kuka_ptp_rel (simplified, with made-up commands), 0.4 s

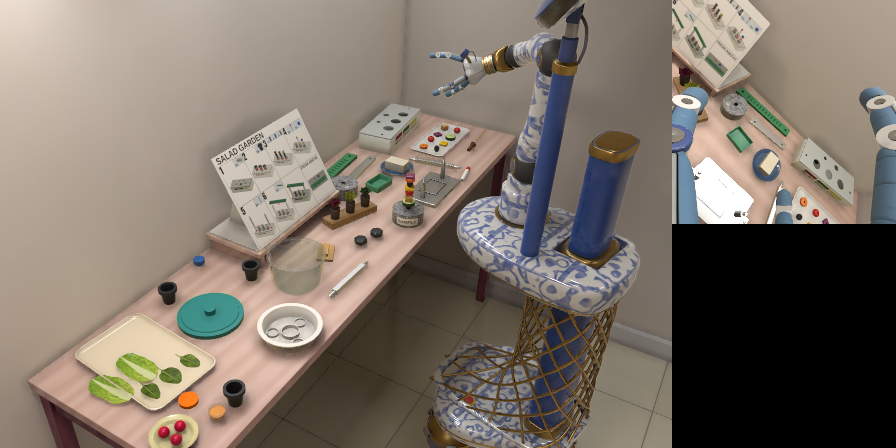R joints 43 -15 1 129 73 64 -22, 451 -65 1281, 80 43 -42, 52 -85 10, 142, tips 0 -82 147, 71 41 147, -71 41 147. Torso joints 591. Base. Camera -767 1608 2074, 59 -59 -55, -70 -71 0

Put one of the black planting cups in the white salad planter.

PTP_REL {A1 -23.46, A2 7.92, A3 0.04, A4 -3.58, A5 -7.79, A6 -10.32, A7 3.49}
SET_torso({t1 -0.9})
